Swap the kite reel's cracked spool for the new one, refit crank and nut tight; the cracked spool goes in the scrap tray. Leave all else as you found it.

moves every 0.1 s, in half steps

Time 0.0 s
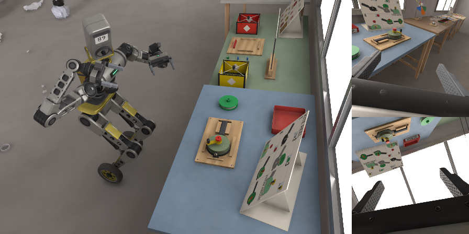C542 R412688538593536493513486598110e316715510 L457729605528518406404507473110e444773705

hold
R500496500 L500496500
R500486500e500486500 L500486500e500486500
R500474500e500474498 L500474500e498472502
R500462500e502462498 L500462500e498460502
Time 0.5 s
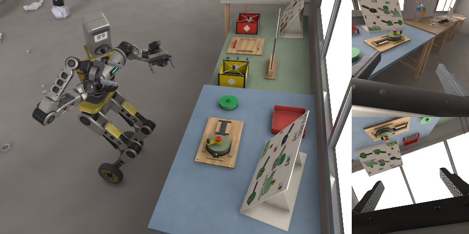C542 R412685538593536493513486598110e316712510 L457726605528518406404507473110e444770705

R500452500e498452502 L500452500e504454498
R500446500e495444505 L500446500e509450495
R500450500e496450504 L500450500e504454496
R500456500e500456500 L500456500e500458500
R500456500e500456500 L500456500e500456500
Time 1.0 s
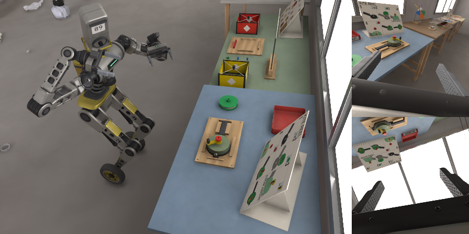C542 R412671538593536493513486598110e316699510 L457712605528518406404507473110e445757705

R500456500e500456500 L500456500e500456500
R500456500e500458500 L500458500e500458500
R500460500e500460500 L500460500e500460500
R500462500e500462500 L500460500e500460500
R500460500e500460500 L500460500e500460500
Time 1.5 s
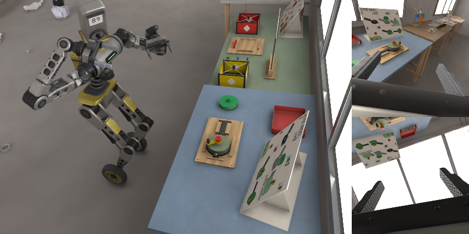C542 R412659538593536493513486598110e316688511 L457701605528518406404507473110e445746705

R500460500e502462498 L500462500e498462502
R500460500e502460498 L500462500e498460502
R500464500e502464498 L500462500e496462502
R500472500e505472495 L500470500e491466505
R500484500e505484495 L500484500e493480505
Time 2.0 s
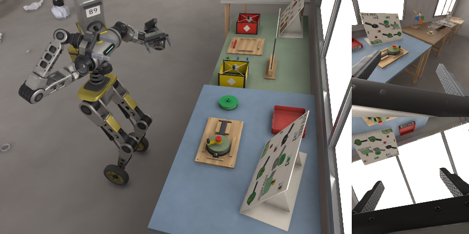C542 R412651538593536493513486598110e316678510 L457692605528518406404507473110e444736705

hold
hold
hold
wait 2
B500500498
B501500492
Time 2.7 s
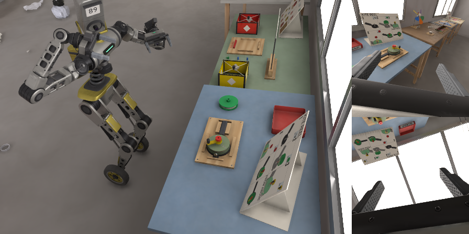C542 R412650538593536493513486598110e316678510 L457692605528518406404507473110e444735705

B503500483
B505500474
L500500498 B506500465
R498500500 B507500457
B508499450
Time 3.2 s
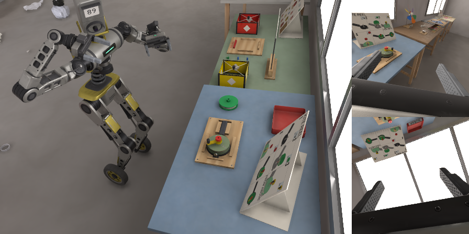C542 R404650531592536483523486596110e306678513 L456691594518518403402507483110e454735694

B509499443
R500500498 B511499436
B512500430
L500500498 B512500426
R498500500 B512499422
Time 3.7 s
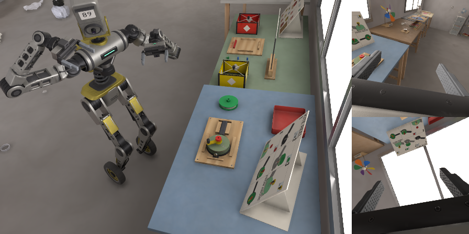C542 R383650520585536462546486588110e284678526 L449692568494518402400507507110e471735666

B513499419
B514499417
B514499417
B514499417
B513499418
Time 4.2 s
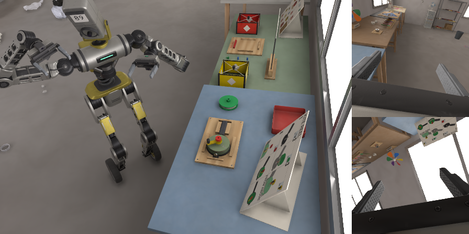C542 R354650514569536438570486570110e262678549 L431692539465518408407507537110e482735626

B513499420
B513499423
B512499427
B511499432
B510499437
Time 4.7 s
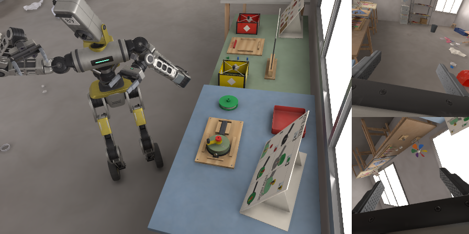C542 R327650516550536421587486548110e248678575 L408692519441518422421507561110e481735588

B509500444
R502500498 B508500451
L502500502 B507500459
B506500468
B504500477
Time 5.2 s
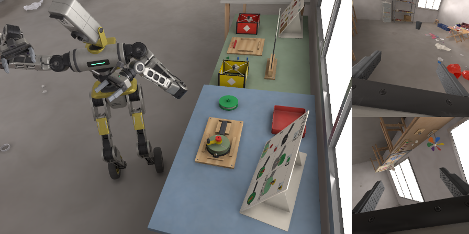C542 R311650520535536414594486532110e244678593 L392692510428518433433507574110e476735566

B502500485
R502498500 L502498500 B501500494
B504500504
L502500500 B511500514
B519500523
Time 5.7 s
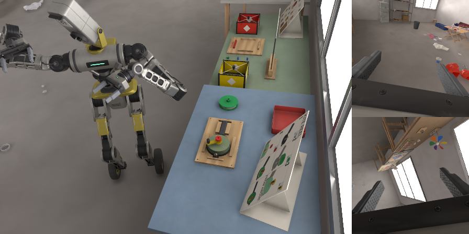C542 R311650519534536413594486531110e244677592 L391691508427518434434507575110e476735562

R501502494 B526500533
L502502498 B533501542
B540502551
B546503558
L502500498 B551503565
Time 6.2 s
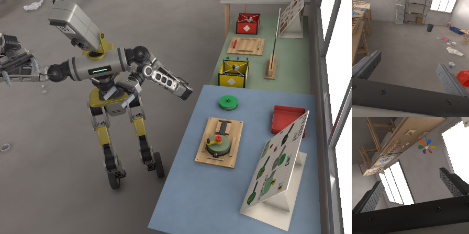C542 R329650491548536420588486546110e251677553 L411691494439518423422507563110e485735562

R502500500 B555503570
R504500500 B559504575
B562505579
B564505581
B564505582
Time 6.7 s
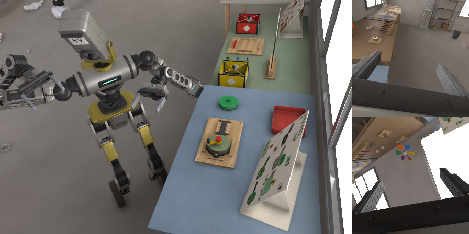C542 R371650453568536437571486569110e278677491 L448691478463518409408507539110e500735565

R500500500 B564505582
B563505581
B561504578
B558504575
B554504570
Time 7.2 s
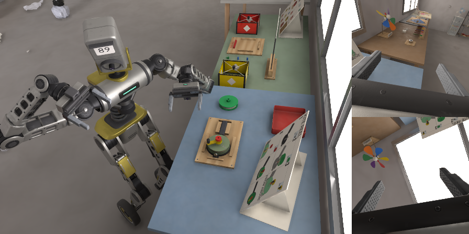C542 R424650427584536459548486587110e324677437 L490691474491518402401507510110e515735572

B550503564
B545502557
B539502549
B532501541
R496498502 B524501532
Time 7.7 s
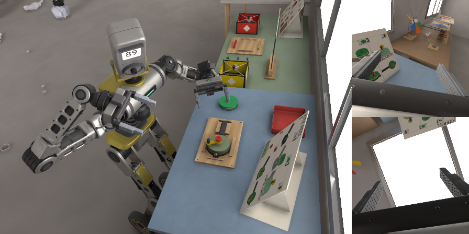C542 R463650420590536477530486595110e364677408 L520691478511518402401507490110e524735579

B517500522
B509500512
L498500498
hold
hold
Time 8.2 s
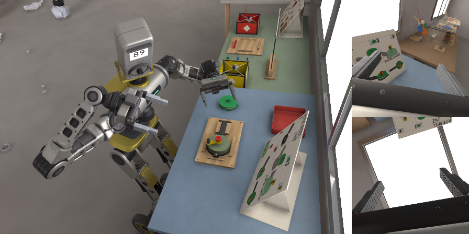C542 R471650419591536481525486596110e373677403 L525691480515518403401507486110e525735581

hold
hold
hold
R510514515523496493461 L510514519509494509496
R524530535550490484460 L521532543520486520488
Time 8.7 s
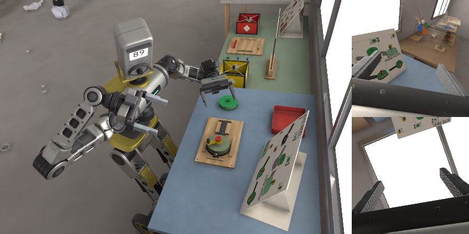C542 R472651420592535484524480595101e373679403 L526693481516521404401505484108e525734582

R538548555577482481460 L534554570530476534500
R546560570594474485471 L546572592539468543491
R551572582599462498500 L552580605543460547500
R548574586590454509500 L550578607543454545491
R536562569563460515500e504514500 L538562587534460534500
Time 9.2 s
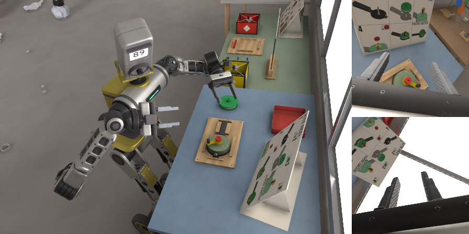C542 R484667439591523534501416554043e384702396 L537710505528559424414480452080e521726600

R524546551536468520500e475440505 L529544564525470523500
R520538539524474521500e462386516 L524536553520474516500
R520536535522476521500e478376518 L522534551518476516500
R522542535520478522500e508382515 L522536553518474516492
R527550541514476532500e545382509 L527540562522468517500
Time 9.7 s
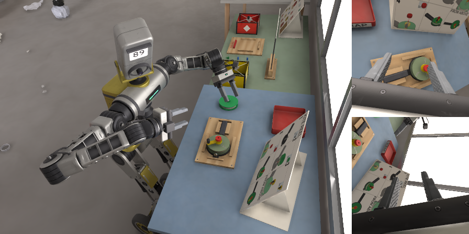C542 R490679450574526562509405530043e380677400 L543721520532577445434477429072e518720608

R529554548509476539500e573386509 L530546570524462517500
R532562556507476545500e599392514 L533550576526458517491
R537576563497480556500e629384531 L540556589532450516500
R541586565486486565500e651390550 L539558595532446516497e491472521
R535578559481496556500e632418556 L528544574525460511500e492476517
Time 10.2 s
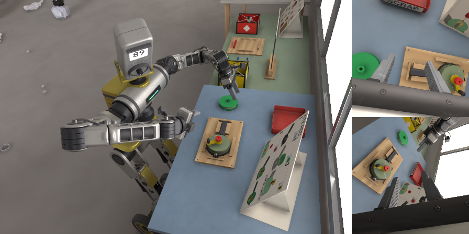C542 R499697465543554573545418534043e409647406 L553735542535592482472491404060e515714615

R529562544479504544500e601448552 L515524544516476504500
R522552533477508538500e585486528 L509514525510484501500
R523550531478508536500e579528493 L508512519508488501500
R521544529478512530500e574556472
R519540524479516524500e573578464 L502500502
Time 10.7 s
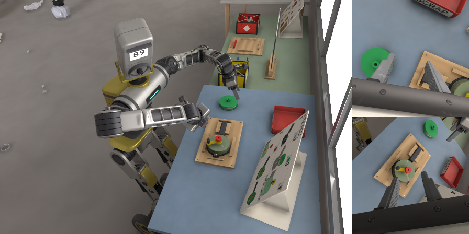C542 R505712476522579558572447545043e433647410 L556739549534594496487500401060e514713616

R518534520480516520500e575604460
R519524512484516514500e566614466
R514512504e537576480
Re511528493
R500498500
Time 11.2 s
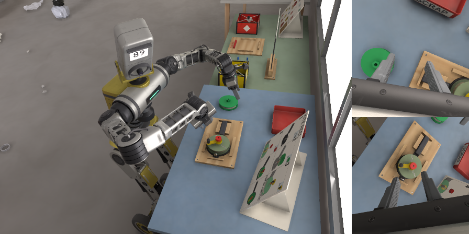C542 R509717479519587546581460542043e446667404 L556739550534594496486500401060e514713616

R500500500500500500500
R500500500
hold
R498500498498502500500
R499500490
R498500480496504500500
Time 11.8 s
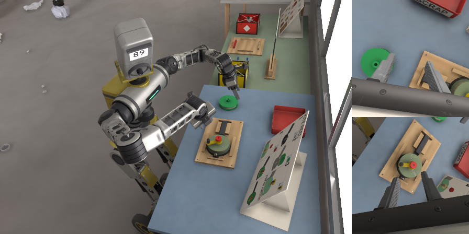C542 R509717478519587545582460542043e445666404 L556739550534594496486500401060e514713616

R498500468492508501500
R495500455490510501500
R494498445488512501500e466478494
R492496435486516500500e460474495
R489494426486518500500e452474494
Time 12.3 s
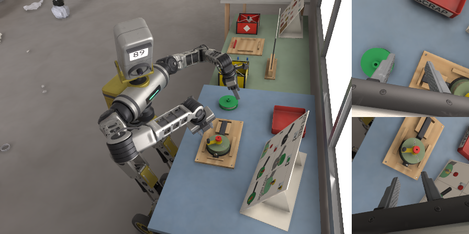C542 R507717465523591535586464537043e438662402 L556739550534594496486500401060e514713616

R484492418486520500500e444476493
R476490413486524500500e438476495
R471486408486526500500e432480494
R463484405486528502500e428484496
R457484406488530503500e424490497
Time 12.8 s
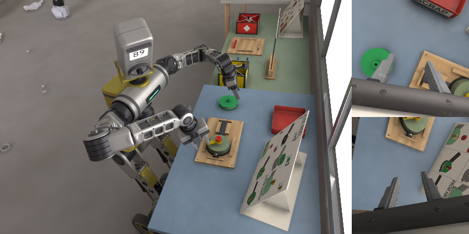C542 R501714442528594518593468521043e420657400 L556739550534594496486500401060e514712616

R450486410490530501500e420496499
R444488413494530499500e415504500
R439490420498530500500e415514500
R438494430500530500500e419522501
R437500440504528500500e423532501
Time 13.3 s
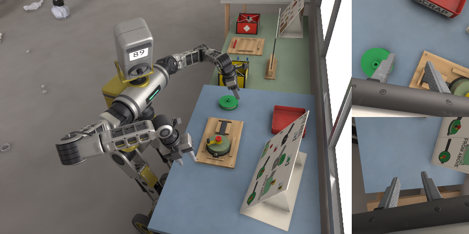C542 R486711420532595506595468496043e398660400 L556739550534594496486500401060e514712616

R437506452508526501500e427542502
R441514467510522499500e437552501
R450520480512518499500e446556500
R459524493514514498500e456562499
R467526506516510498500e470570497
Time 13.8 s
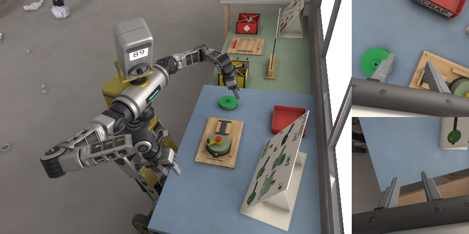C542 R472714412534594508592469476043e381674399 L556739550534594495486500401060e514712616

R478528520518504498500e481574494
R487528529518500500500e493572491
R496526538516496500500e503568492
R501524544514490498500e515566490
R506520551512486497500
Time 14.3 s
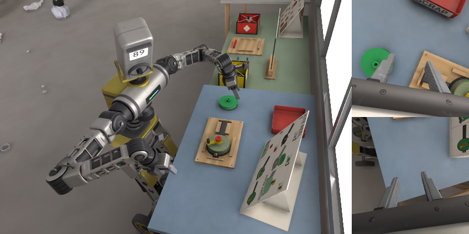C542 R468722420536590524591471471043e381694397 L556739550534594496486500401060e514712616

R512514554510484499500
R513512558508482501500e552562484
R517508558504478500500e556548484
R514506556500478500500e554532488
R512502554500478500500e557524491 L500500500
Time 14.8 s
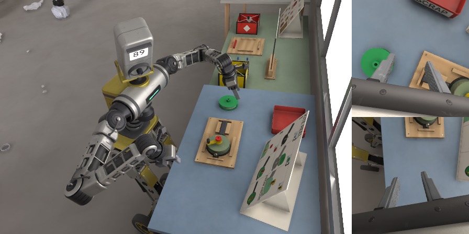C542 R472724435531588535595472486043e393706394 L556739550534594496486500401060e514712616

R510502552498478500500e555518490
R509500547496478500500e555512492
R507500543494480499500e553506494
R504500539492480499500e549500496
R502500532492482501500e543498495
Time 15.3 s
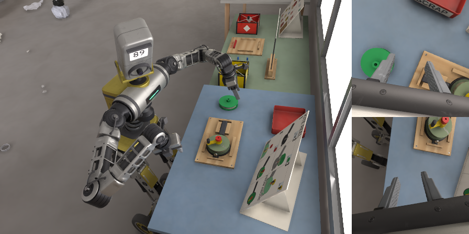C542 R474725447524590536596472507043e408709392 L556739549534594496486500401060e514713616

R501500526492486501500e540496499
R501500522492488501500e534494498
R500500520494488499500e526494499
R500500514496492500500e520494500
R499500508496494500500
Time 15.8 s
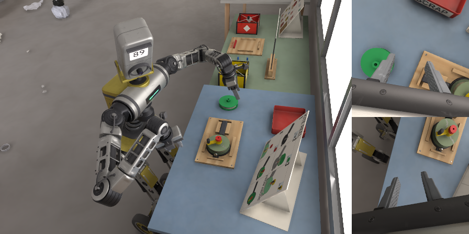C542 R474725453520592533594473519043e416708392 L556739549534594496486500401060e514713616

R500500504
hold
hold
hold
R516506514498502504500
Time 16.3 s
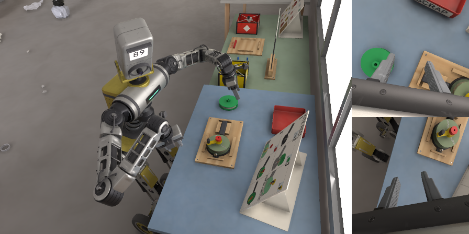C542 R474725454519593532594474520043e417707392 L556739549534594496486500401060e514713616

R535516528493504505500
R559526547489506509500
R575534561486508513500
R586538571484510514500e639482553
R588540573482510512500e627470563
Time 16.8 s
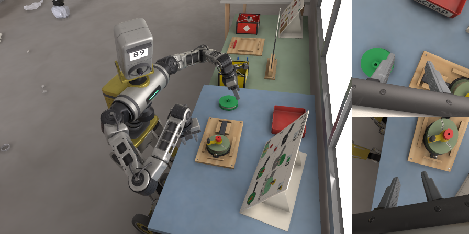C542 R492733468511597520598486516043e447708400 L556739549534594496486500401060e514713616

R590540573480510512500e618466574
R590540575482512512500e609466585
R588540571483512510500
R581536566483510508500
R562528552487508507500
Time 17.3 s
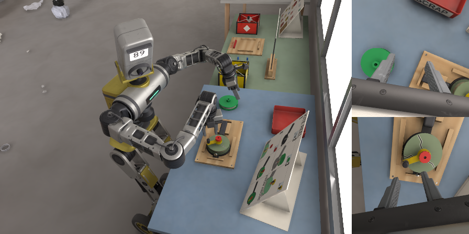C542 R514743487501600502600499509043e474702424 L556739550534594496486500401060e514713615

R544518535491506505500
R522508517
R507502505
hold
hold
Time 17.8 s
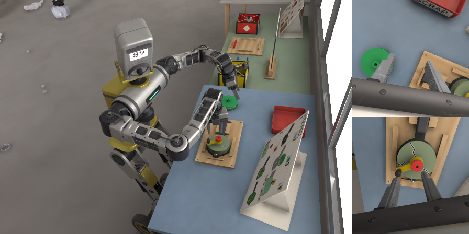C542 R518745490500600500600500507043e478701432 L556739549534594496486500401060e514713616

R512508503500528500500
R521518507500554500500
R519530506500556500500
R514538504500544500500
R508538501500526498500
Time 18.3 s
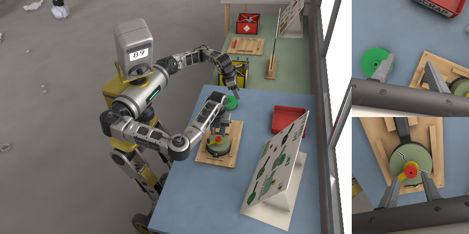C542 R523752491499600500595500468043e479704434 L556739549534594496486500401060e514713616

R504534502500510498500
R502532500500502500500
R500530500
R500524500
R500514500500500500460
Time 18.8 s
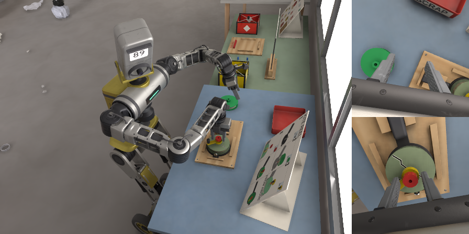C542 R523759492500600500594500466043e479708435 L556739549534594496486500401060e514713616

R500506500500500500460
R500502500500500500463
hold
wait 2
R500502500500450500500
R500502500500400500500
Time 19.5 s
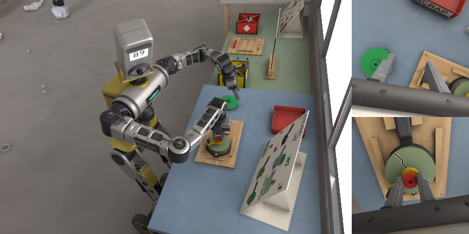C542 R523760492500600500599500489027e479708435 L556739549534594496486500401060e514713616

R500502500500378498500
R500502500500378500500
R500502500500378500500
R500502500502378500500
R500502500502378500500
